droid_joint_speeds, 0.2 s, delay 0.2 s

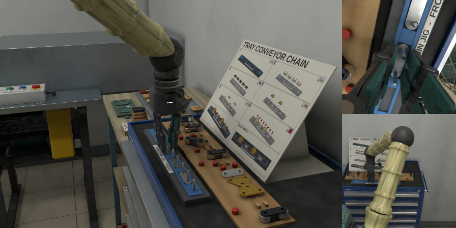R joints 147 15 29 106 -33 -55 123, 697 -94 1004, -1 0 -100, -99 -12 1, 17. Torso joints 535. Camera 568 -935 1400, 15 92 -35, 99 -17 -1

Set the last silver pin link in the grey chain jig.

[0.01, 0.00, 0.00, -0.01, 0.01, -0.02, -0.01, 0.73, 0.001]
